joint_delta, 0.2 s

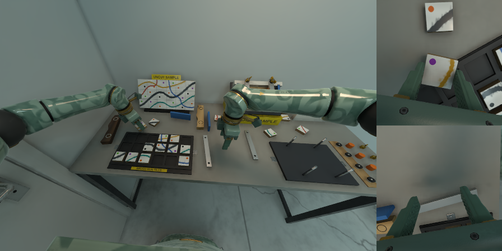R joints 98 29 -105 96 -115 89 -50, 482 -121 103, 0 1 -100, -100 0 0, 64. L joints 85 47 -94 76 -112 75 -33, 579 298 60, 17 -16 -97, -67 -75 1, 45. Torso joints 359. Base. Head 5 46. Camera 139 6 536, 69 6 -72, 8 -100 0

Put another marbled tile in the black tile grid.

L504494490527537513315490 E500500
